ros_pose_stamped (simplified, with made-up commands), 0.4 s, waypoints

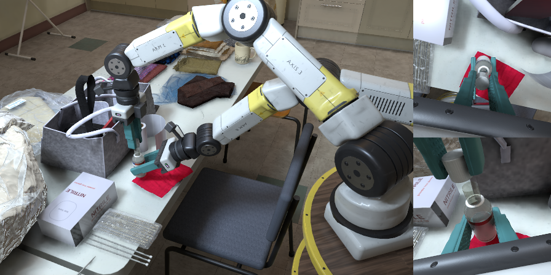R 558 600 57, 36 79 -49, 91 -42 0, 36. L 553 597 158, 0 0 -100, 79 -61 0, 23. Camera -373 639 829, 78 -22 -59, -28 -96 -1
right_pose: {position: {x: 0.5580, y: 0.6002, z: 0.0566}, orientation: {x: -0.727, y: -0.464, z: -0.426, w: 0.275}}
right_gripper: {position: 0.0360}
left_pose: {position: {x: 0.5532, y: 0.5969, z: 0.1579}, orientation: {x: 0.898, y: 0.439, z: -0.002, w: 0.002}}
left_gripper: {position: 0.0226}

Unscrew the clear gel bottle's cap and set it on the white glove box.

right_pose: {position: {x: 0.5690, y: 0.6143, z: 0.0544}, orientation: {x: -0.727, y: -0.464, z: -0.426, w: 0.275}}
right_gripper: {position: 0.0004}
left_pose: {position: {x: 0.5193, y: 0.6518, z: 0.1621}, orientation: {x: 0.911, y: 0.412, z: 0.000, w: -0.001}}
left_gripper: {position: 0.0000}
